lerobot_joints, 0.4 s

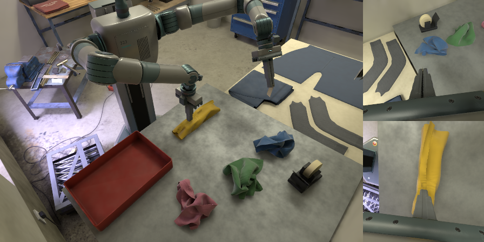R joints 110 6 -115 102 -74 64 -13, 530 52 58, 0 1 -100, 99 17 0, 0. L joints 112 67 -105 105 -95 60 31, 688 407 192, 55 -16 -82, -19 -98 6, 2. Torso joints 659. Base. Camera 1185 -385 887, -59 35 -73, 56 83 -5
{"right_j1.pos": 109.6, "right_j2.pos": 6.4, "right_j3.pos": -115.5, "right_j4.pos": 101.5, "right_j5.pos": -73.8, "right_j6.pos": 64.0, "right_j7.pos": -12.6, "right_grip.pos": 0, "left_j1.pos": 111.5, "left_j2.pos": 67.4, "left_j3.pos": -105.2, "left_j4.pos": 105.4, "left_j5.pos": -94.8, "left_j6.pos": 59.8, "left_j7.pos": 30.7, "left_grip.pos": 1, "t1.pos": 659.2, "forward.pos": 0.0, "left.pos": 0.0, "turn_left.pos": 0.0}

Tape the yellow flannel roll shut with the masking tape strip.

{"right_j1.pos": 109.8, "right_j2.pos": 11.1, "right_j3.pos": -116.9, "right_j4.pos": 102.0, "right_j5.pos": -74.1, "right_j6.pos": 64.4, "right_j7.pos": -12.2, "right_grip.pos": 0, "left_j1.pos": 111.5, "left_j2.pos": 67.4, "left_j3.pos": -105.2, "left_j4.pos": 105.4, "left_j5.pos": -94.8, "left_j6.pos": 59.8, "left_j7.pos": 30.7, "left_grip.pos": 0, "t1.pos": 659.2, "forward.pos": -13.0, "left.pos": -3.5, "turn_left.pos": 3.9}
